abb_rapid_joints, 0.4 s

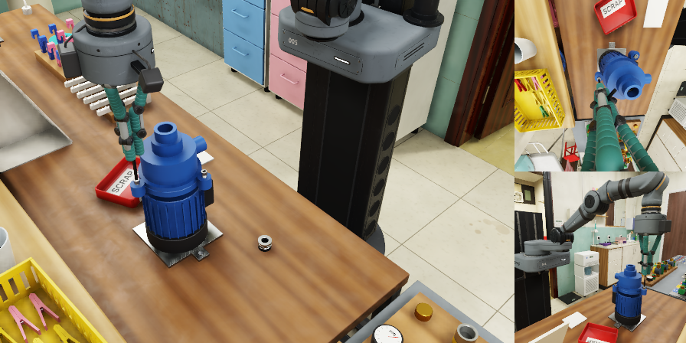R joints -28 28 51 38 -36 110 20, 678 70 228, 1 0 -100, -83 -56 0, 4. Torso joints 752. Base. Camera 1048 639 732, -58 -50 -64, -66 75 1
MoveAbsJ [-27.8,28.2,50.6,38.5,-35.7,110.3,19.8], vmax, fine, tool0;
g_MoveTo 3.7;
Set_torso [752.0];
Set_base [0.0,0.0,0.0];

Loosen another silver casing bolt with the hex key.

MoveAbsJ [-32.5,34.3,55.8,27.4,-40.5,118.9,68.8], vmax, fine, tool0;
g_MoveTo 0.0;
Set_base [0.0,-0.1,0.0];
